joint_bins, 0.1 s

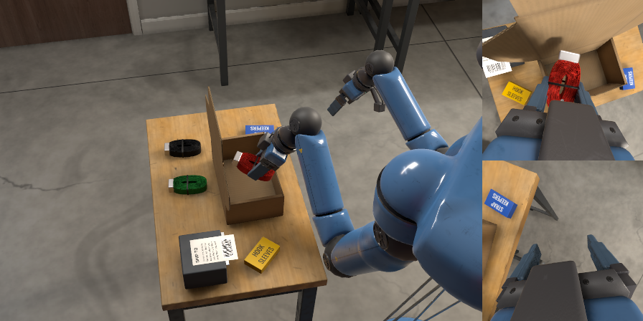R joints 8 20 102 4 -98 -7, 618 -280 134, 42 0 -91, 0 -100 0, 94. L joints -22 20 111 -27 -109 41, 571 114 185, 44 28 -86, 53 -85 0, 51. Torso joints 660. Base. Camera -180 803 1351, 51 -43 -75, -66 -75 -1

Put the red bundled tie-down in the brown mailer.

128 128 128 128 128 128 255 132 138 106 137 126 154 113 128 128 128 128
